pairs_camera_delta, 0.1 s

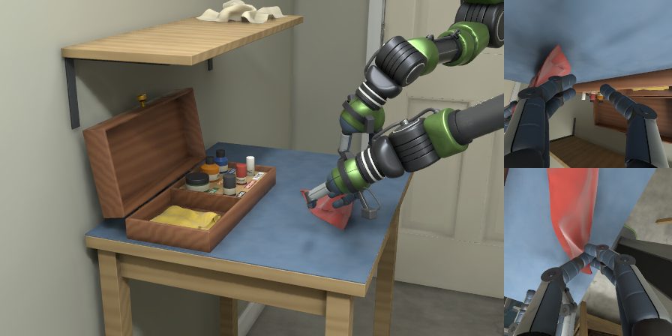R 223 -7 1323, 3 83 55, 98 -15 16, 0, tips 0 -1 145, 12 3 147, -12 8 148. L 143 64 1246, -33 41 85, -89 15 -43, 35, tips 0 27 145, 12 -25 147, -12 -25 147. Base. Camera 559, 0 -94 -33

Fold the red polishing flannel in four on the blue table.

R: position x=-6 y=-11 z=-5 rotation rx=-1.0 ry=+1.3 rz=+1.0 thumb thumb_x=+0 thumb_y=+13 thumb_z=-7 index index_x=+0 index_y=-11 index_z=-5 middle middle_x=+0 middle_y=-13 middle_z=-5 | L: position x=+0 y=+0 z=+0 grip=+1 thumb thumb_x=+0 thumb_y=-1 thumb_z=+0 index index_x=+0 index_y=+0 index_z=+0 middle middle_x=+0 middle_y=+0 middle_z=+0
